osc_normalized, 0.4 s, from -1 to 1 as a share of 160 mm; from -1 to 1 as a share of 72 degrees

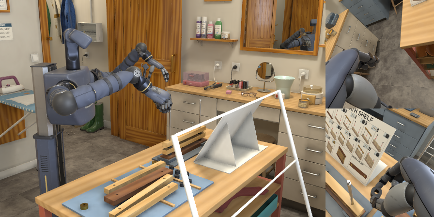R 553 -216 270, 8 44 -90, 99 -15 1, 7, tips 15 32 124, 15 62 125, 7 45 63, -10 43 56, -22 42 51. L 417 446 278, 0 0 -100, -100 0 0, 96, tips 15 12 123, 21 -106 124, 4 -106 125, -13 -107 122, -28 -104 102. Base. Camera 760 -1720 687, -14 96 -26, 99 14 0

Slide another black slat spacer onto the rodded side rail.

[0.070, 0.231, 0.046, -0.001, 0.000, -0.005, 1.00, 0.000, 0.000, 0.000, 0.000, 0.000, 0.000, 0.000, 0.000, 0.000, 0.000, 0.000, 0.000, 0.000, 0.000, 0.000, 0.000, 0.000, 0.000, 0.000, 0.000, 0.000, -1.00, 0.000, 0.000, 0.000, 0.000, 0.000, 0.000, 0.000, 0.000, 0.000, 0.000, 0.000, 0.000, 0.000, 0.000, 0.000, 0.000, 0.000, 0.000]
